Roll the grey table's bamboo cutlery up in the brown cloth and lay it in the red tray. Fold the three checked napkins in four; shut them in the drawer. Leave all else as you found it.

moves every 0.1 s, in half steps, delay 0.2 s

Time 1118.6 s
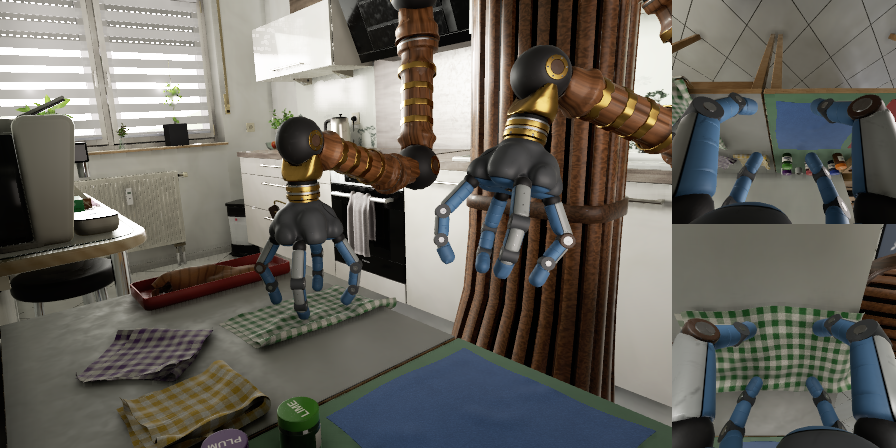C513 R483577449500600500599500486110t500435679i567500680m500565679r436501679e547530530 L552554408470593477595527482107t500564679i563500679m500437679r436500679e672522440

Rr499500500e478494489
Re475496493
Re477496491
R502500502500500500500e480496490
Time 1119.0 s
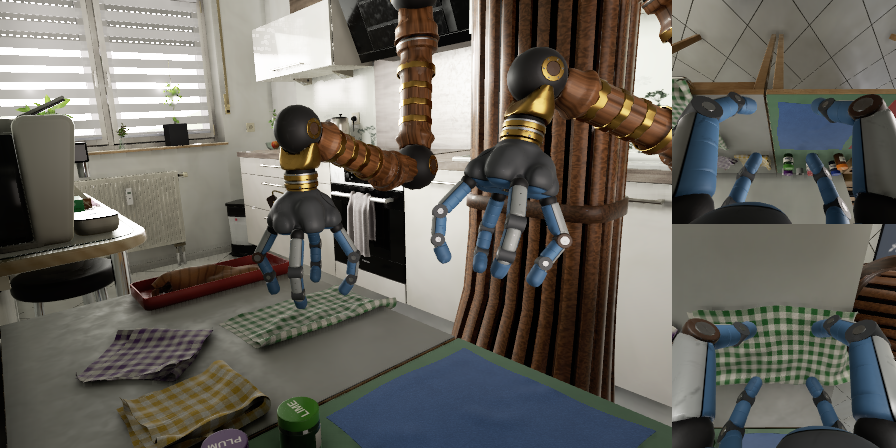C513 R482574449500600500599500486110t500435679i565500680m500565679r436500679e544530531 L552554409470593477595527482109t500564679i564500679m500436679r436500678e672522440

Re475494493
R499502504
Re479494492
hold
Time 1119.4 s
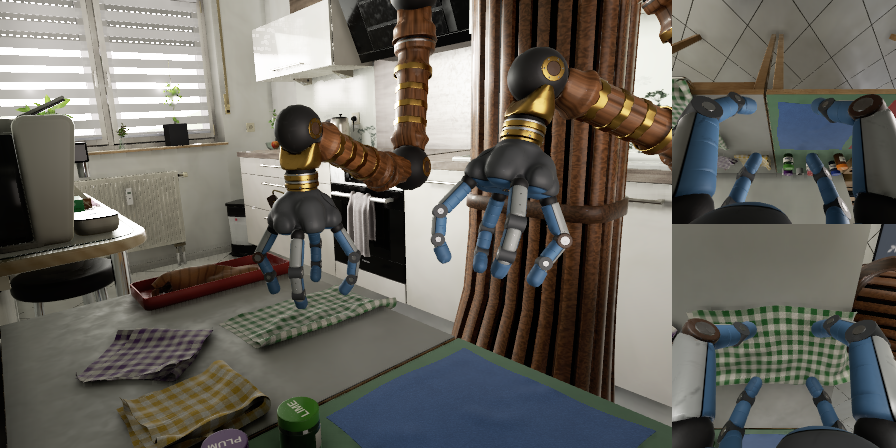C513 R482573449500600501599500485110t500435679i565500680m500565679r436500679e542531533 L552554409470593477595527482109t500564679i564500679m500436679r436500678e672522440

Re477496491
hold
Re477494491
hold
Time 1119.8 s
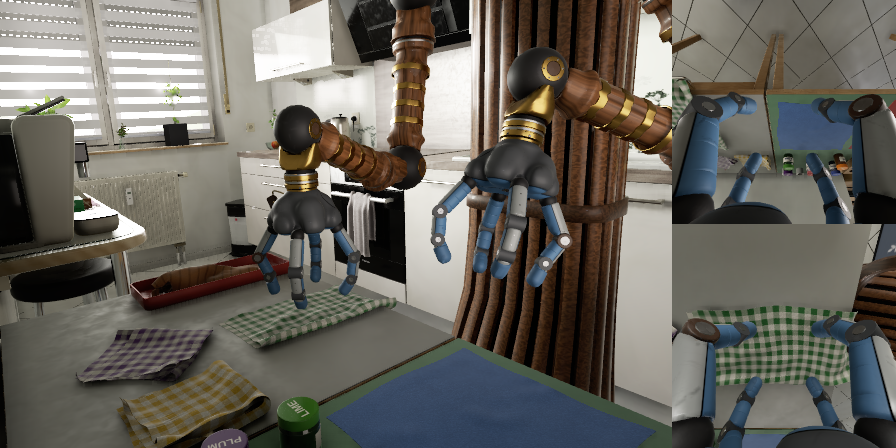C513 R483574449500600501599500486110t500435679i565500680m500565679r436500679e539531535 L552554409470593477595527482109t500564679i564500679m500436679r436500678e672522440

Re475494493
hold
Re475494493
hold
